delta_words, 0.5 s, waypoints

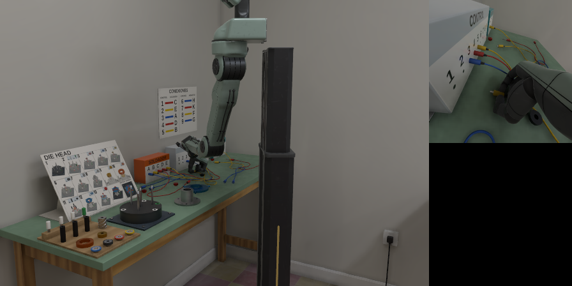R -120 588 2275, -24 94 24, 71 0 70, 0, tips 22 42 128, 25 68 130, 8 53 82, -13 49 74. Base. Camera 586, 0 18 98, 100 0 0

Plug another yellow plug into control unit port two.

R right 3 up 22 tipaway 1 tipright 1t501509497i501493496m500500495r500501495 B500500500
